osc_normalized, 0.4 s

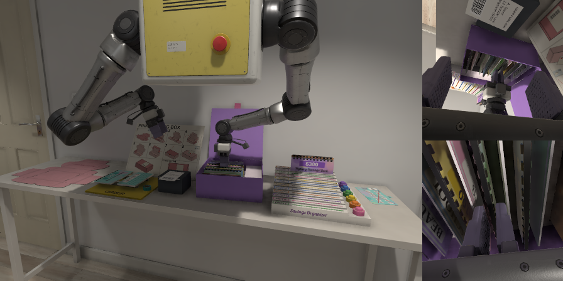R 414 29 916, -1 0 -100, -100 -8 1, 12. L 290 291 1073, 9 -38 -92, 97 24 0, 94. Base. Camera -679 -203 1253, 95 26 -20, 26 -96 0

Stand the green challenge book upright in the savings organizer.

[0.000, -0.004, -0.101, 0.000, 0.000, 0.000, 0.74, 0.000, 0.000, 0.000, 0.000, 0.000, 0.000, -0.99, 0.000, 0.000, 0.000]
